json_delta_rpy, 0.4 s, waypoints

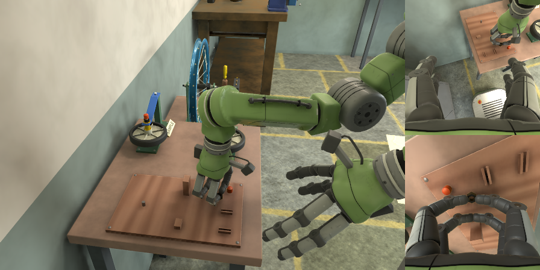R 492 -48 785, 7 -1 -100, 30 95 1, 10, tips 19 -14 130, 18 12 131, -18 7 128, -18 -5 128. L 341 134 957, 69 -17 -70, -28 -96 -5, 126, tips 18 74 147, 18 -74 147, -18 -74 147, -18 74 147. Base. Camera 420 490 1333, 14 -82 -56, -99 -17 -1

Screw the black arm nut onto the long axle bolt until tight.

{"right": {"position": {"x": -3.2, "y": -41.1, "z": 40.0}, "rotation": {"roll": 1.0, "pitch": 1.6, "yaw": -36.6}, "grip": 0.00, "thumb": {"thumb_x": 0.0, "thumb_y": 7.4, "thumb_z": -4.0}, "index": {"index_x": 0.0, "index_y": -12.0, "index_z": -6.3}, "middle": {"middle_x": 0.0, "middle_y": -5.7, "middle_z": -3.0}, "ring": {"ring_x": 0.0, "ring_y": 4.9, "ring_z": -3.3}}, "left": {"position": {"x": 0.0, "y": 0.2, "z": 0.0}}, "base": {"forward": -0.3, "left": -0.6, "turn_left": 0.0}}
